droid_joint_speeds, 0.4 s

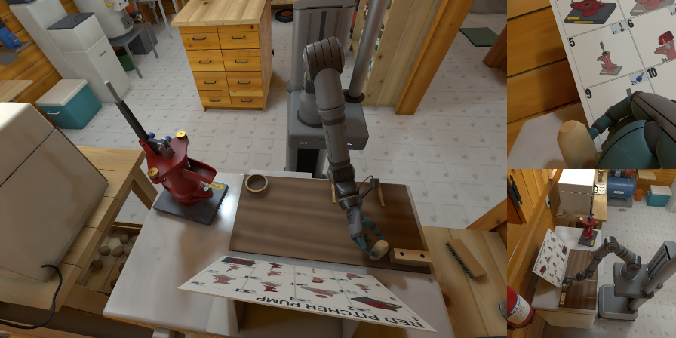R joints 10 43 20 119 -9 -46 61, 571 150 70, 46 76 -47, 86 -51 0, 23, tips 13 15 104, 13 64 105, 6 37 62. Torso joints 580. Base. Camera 846 -90 722, -61 -15 -78, -13 99 -9

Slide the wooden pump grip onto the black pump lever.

[0.00, 0.01, 0.00, -0.01, 0.00, 0.00, 0.00, 0.81, 0.000, 0.009, 0.000, 0.000, -0.014, 0.000, 0.000, 0.000, 0.000, 0.000, 0.000, 0.000, 0.000]
